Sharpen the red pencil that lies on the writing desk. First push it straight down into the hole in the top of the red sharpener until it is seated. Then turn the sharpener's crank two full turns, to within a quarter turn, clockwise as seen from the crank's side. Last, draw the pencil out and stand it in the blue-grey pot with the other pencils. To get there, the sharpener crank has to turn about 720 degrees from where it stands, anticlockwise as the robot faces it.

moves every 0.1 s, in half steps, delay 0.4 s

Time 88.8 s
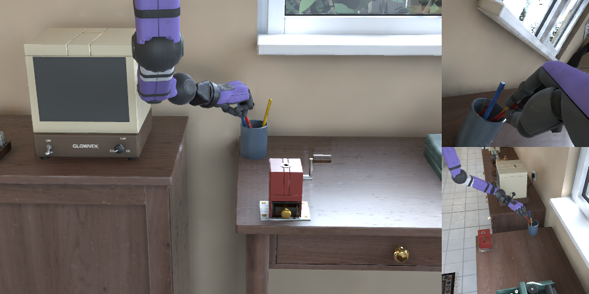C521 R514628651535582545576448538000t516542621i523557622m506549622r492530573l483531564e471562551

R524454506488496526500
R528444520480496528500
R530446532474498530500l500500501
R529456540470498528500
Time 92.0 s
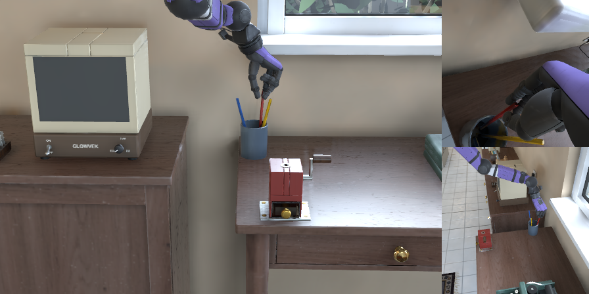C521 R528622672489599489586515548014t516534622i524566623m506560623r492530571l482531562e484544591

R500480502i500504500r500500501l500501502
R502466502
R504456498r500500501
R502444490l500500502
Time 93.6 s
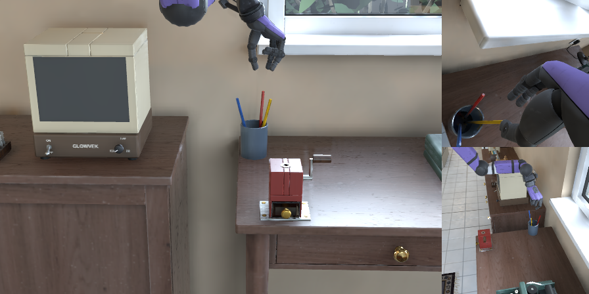C521 R528599663489599489586515548030t515525622i524570623m506570622r491531578l482532570e482547588

hold
hold
hold
hold
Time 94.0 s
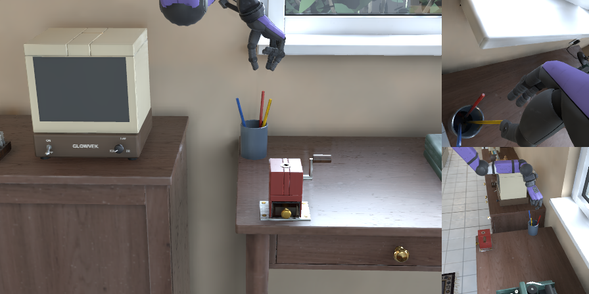C521 R528599663489599489586515548030t515525622i524570623m506570622r491531578l482532570e482547588

hold
hold
hold
hold
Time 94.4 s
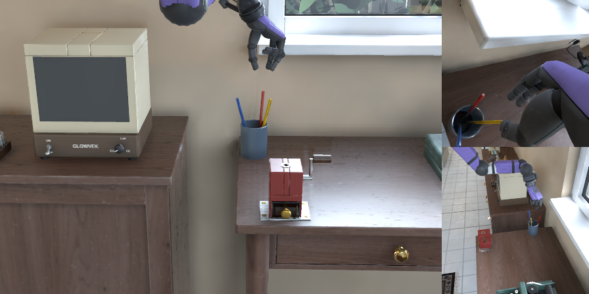C521 R528599663489599489586515548030t515525622i524570623m506570622r491531578l482532570e482547588

done
